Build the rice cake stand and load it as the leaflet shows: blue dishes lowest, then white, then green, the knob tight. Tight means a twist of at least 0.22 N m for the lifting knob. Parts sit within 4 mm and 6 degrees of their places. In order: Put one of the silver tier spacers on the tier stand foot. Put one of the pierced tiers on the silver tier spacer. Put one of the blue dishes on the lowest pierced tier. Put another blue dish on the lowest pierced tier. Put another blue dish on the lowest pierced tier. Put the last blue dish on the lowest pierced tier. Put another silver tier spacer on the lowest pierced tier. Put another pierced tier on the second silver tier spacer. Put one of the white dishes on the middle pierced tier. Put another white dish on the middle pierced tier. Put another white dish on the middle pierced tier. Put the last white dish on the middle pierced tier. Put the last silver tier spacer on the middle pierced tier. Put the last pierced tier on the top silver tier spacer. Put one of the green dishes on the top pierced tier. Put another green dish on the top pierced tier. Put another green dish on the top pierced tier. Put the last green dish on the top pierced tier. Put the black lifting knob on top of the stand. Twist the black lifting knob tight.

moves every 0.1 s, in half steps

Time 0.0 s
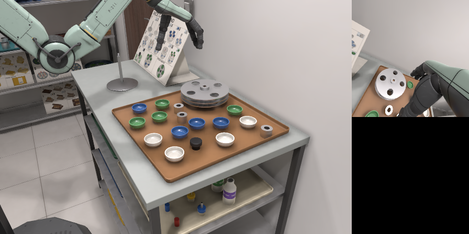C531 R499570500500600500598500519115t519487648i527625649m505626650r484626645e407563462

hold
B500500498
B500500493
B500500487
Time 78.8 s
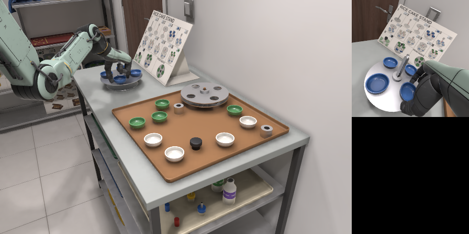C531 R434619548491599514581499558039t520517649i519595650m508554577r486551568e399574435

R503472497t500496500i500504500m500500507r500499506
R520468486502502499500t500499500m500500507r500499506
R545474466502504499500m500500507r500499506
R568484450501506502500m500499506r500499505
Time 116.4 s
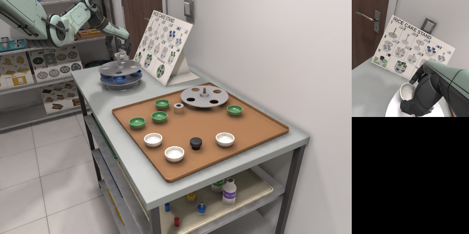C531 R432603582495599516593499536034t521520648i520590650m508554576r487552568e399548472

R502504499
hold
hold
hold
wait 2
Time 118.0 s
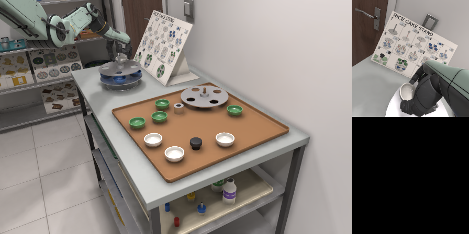C531 R432607581495598517593499536034t521519648i519591650m508554576r487552568e399548471

Ri500501500
hold
Rt501500500i500501500
Rt500499500i500501500
hold
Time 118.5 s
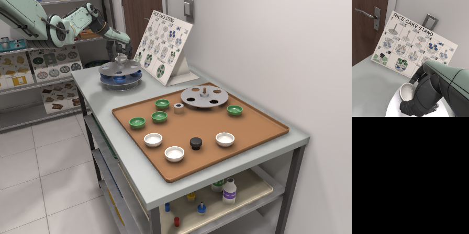C531 R432607581495598517593499536037t521517649i519593650m508554576r487552568e399548471

R500488500t500496500i500504500
R500470500t499494500i500507500m500499506r500498505
R505446496500504500500t499491500i500510500m500498509r500499506
R508422488500508500500t499490500i500511500m500498509r500499506
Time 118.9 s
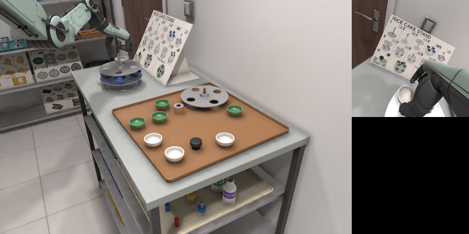C531 R432601581495598517594499534046t520511649i519600650m508553581r487551571e399548471

R518418475502508499500m500500507r500499506
R530430457502508499500m500500505r500498505
R543454439500510500500t500499500r500498505
R554478424501512502500m500500502
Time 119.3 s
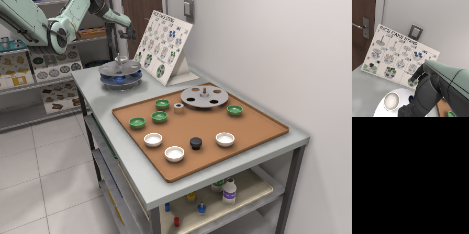C531 R439586572497598519596498528056t519504649i519607650m508552589r487549578e401553466

R561502417501514502500
R561514414500514500500
R560520415502514499500
R560522415502514499500
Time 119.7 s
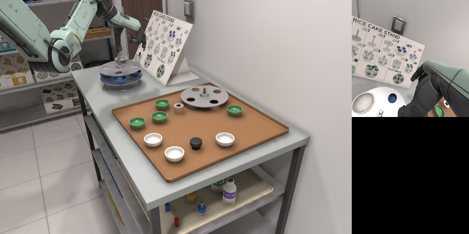C531 R452587554498598521598498518056t520504649i519607650m508552589r487548579e404563454

R560522415502514499500
R560522415502516499500
R560522415502516499500
R559522418503516500500
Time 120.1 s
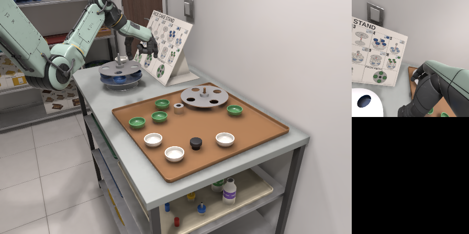C531 R465592535502597524600497507056t520504649i519607650m508552589r487548579e407570441

R559522418503516500500
R558520416502516499500
R558520416502516499500
R558520416502516499500
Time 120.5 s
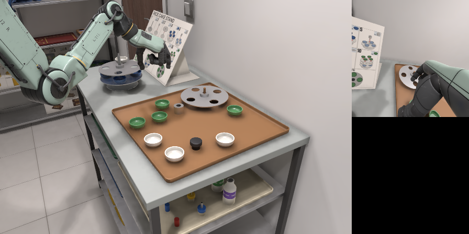C531 R478596517504597526600497494056t520504649i519607650m508552589r487548579e408575429

R558520416502516499500
R558520416502516499500
R557520418503516500500
R557520418503516500500
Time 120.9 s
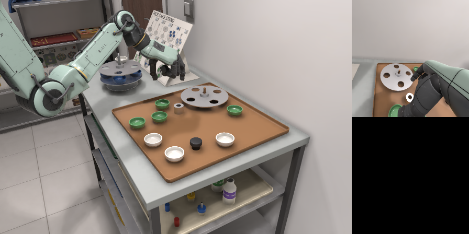C531 R491601499507596527598498483056t520504649i519607650m508552589r487548579e408578419

R559520418502516499500
R558520416502516499500
R559520418503516497500
R558520416502516499500
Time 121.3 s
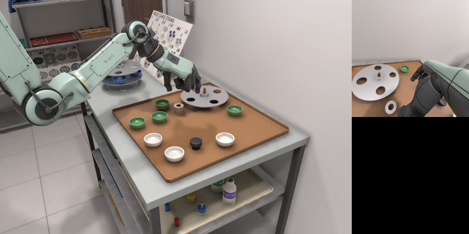C531 R504605480510595529596498471056t520504649i519607650m508552589r487548579e408579413

R558520416502514499500
R558520419502514499500
R557520418502514499500
R558518416502514499500
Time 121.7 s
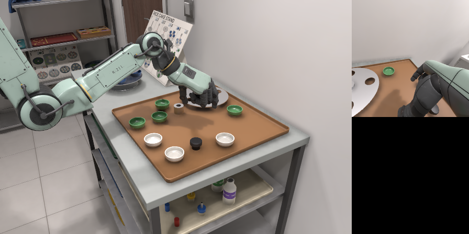C531 R517610462513595529592499461056t520504649i519607650m508552589r487548579e410579408

R558522419502512499500
R556522420502512499500
R550522428500510497500
R543524442500508497500
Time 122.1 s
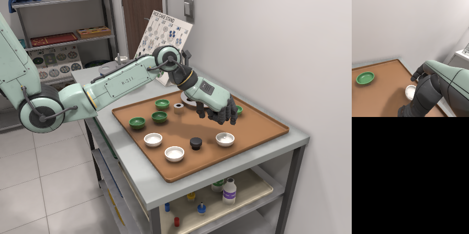C531 R530615445516594529589499454056t520504649i519607650m508552589r487548579e414579406

R528524462502506499500
R515520477499504498500
R505512491499504498500
R502504499
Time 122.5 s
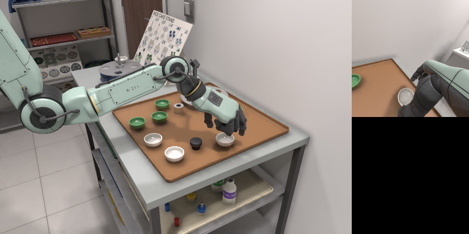C531 R534619438517594529587499451056t520504649i519607650m508552589r487548579e415579405

hold
hold
hold
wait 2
R500520500500498500500t500503500i500499500
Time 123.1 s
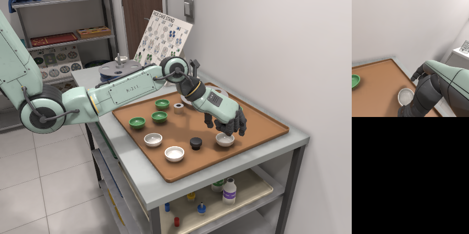C531 R534619439518594529587499451056t520504649i519607650m508552589r487548579e415579405

R498538501t500506500i500496500
R498540501t500509500i500492500
R500532500t500511500i500490500
R500518500t500511500i500489500
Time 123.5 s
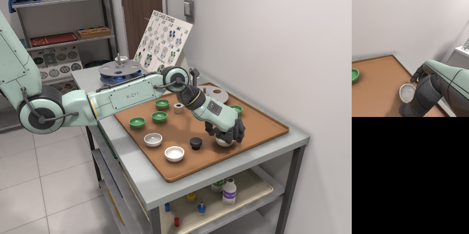C531 R534626439517594529587499451047t520511649i519602650m508552589r487548579e415579404

Rt500511500i500489500
Rt499500500i500498500
R499500498t500506499i501493499m500500498r500500498
Rt501512498i502487498m500500496r500500496
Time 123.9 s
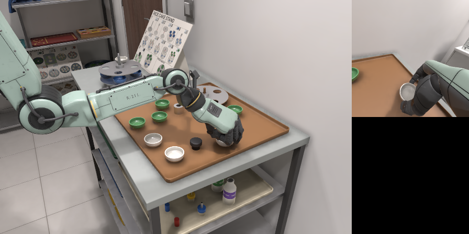C531 R534628439518594529587499451034t519519649i519593650m508552589r487548579e414579404

Rt501517497i502483497
Rm500500496r500500496
Rt501517498i502481497m500500496r500500497
Rm500500496r500500497
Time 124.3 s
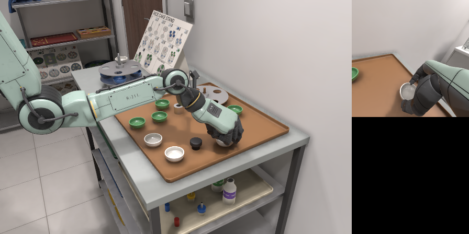C531 R534628439518594529587499451031t519521648i520591650m508552584r487548574e414579404

Rm500500496r500501497
R498498501t502518497i502483497m500500496r500501497
R497484505
R490470510m500500497r500501497
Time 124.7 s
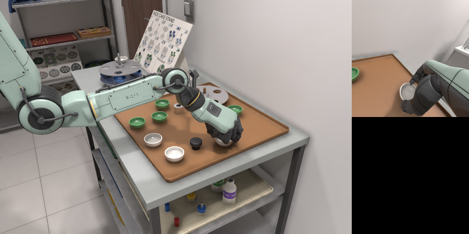C531 R534626439517594529587499451031t519521649i520590650m508552579r487549571e414579404

R470464533
R448464556m500501498r500501498
R435466569r500502498
R430470575
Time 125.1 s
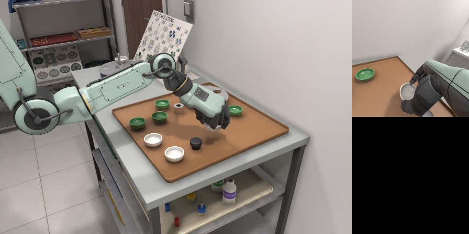C531 R524619449518594529587498451032t519521649i519590650m508553576r487551568e409580405

R430474578
R428474577
R427476578
R428476580
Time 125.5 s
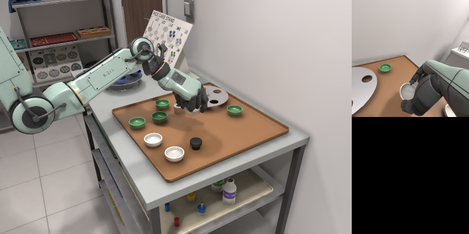C531 R508613466518594529587498451032t519521649i519590650m508553576r487552567e404580407

R428474580
R427474578
R427476578
R428476580
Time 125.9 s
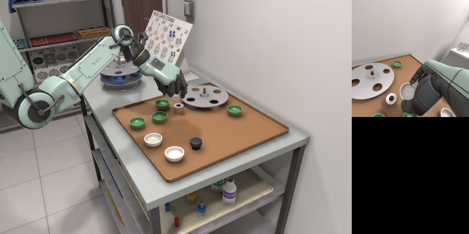C531 R492607483518594529587498451032t519521649i519590650m508553576r487552567e403580412

R428474580
R428474580
R428474580
R427474578
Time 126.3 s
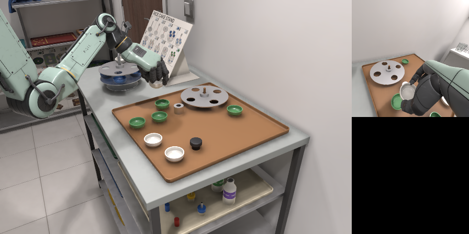C531 R476602500518594529587498451032t519521649i519590650m508553576r487552567e402578421

R427474578
R427474578
R427476578
R427476578
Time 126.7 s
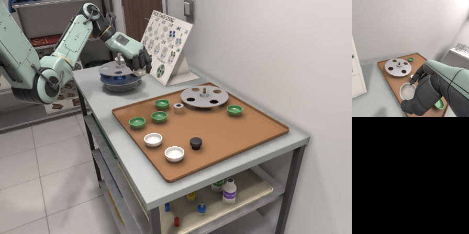C531 R460596517518594529587498451032t519521649i519590650m508553576r487552567e400574434

R428474580
R428474577
R428474577
R428474577
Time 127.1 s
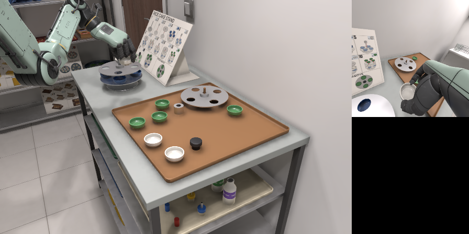C531 R446591532518594529587498451032t519521649i519590650m508553576r487552567e396567448

R428472577501500502500
R427474575
R428482577
R430496575
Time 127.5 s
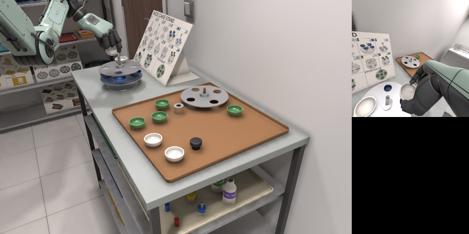C531 R428586551518594529587498450032t519521649i519590650m508553576r487552567e390557463

R438520566
R449544552
R468562534
R481566518
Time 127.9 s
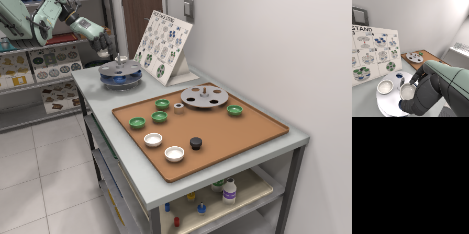C531 R417594563518594529587498450032t519521649i519590650m508553576r487552567e384547473

R494552505
R500534500
R502516499
hold
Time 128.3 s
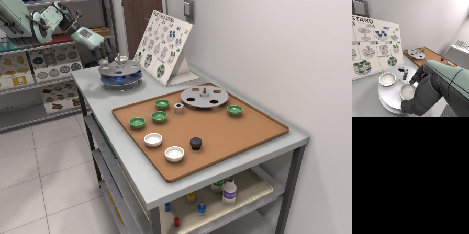C531 R416603564518594529587499451032t519521649i519590650m508553576r487552567e384546473

R501500502
hold
hold
hold
hold
